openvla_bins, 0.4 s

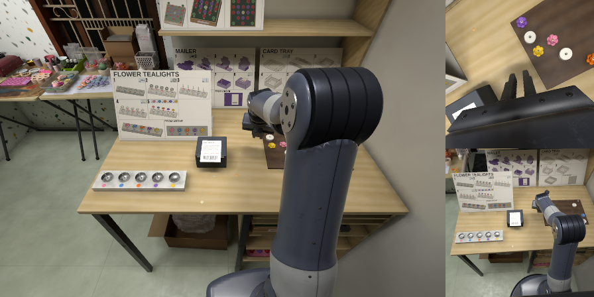R 137 -52 790, 12 37 92, 97 17 -19, 16. Base. Head -6 45. Camera 632, 0 -71 -71

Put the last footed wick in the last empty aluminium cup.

198 113 151 133 137 134 37 128 128 128 128 128
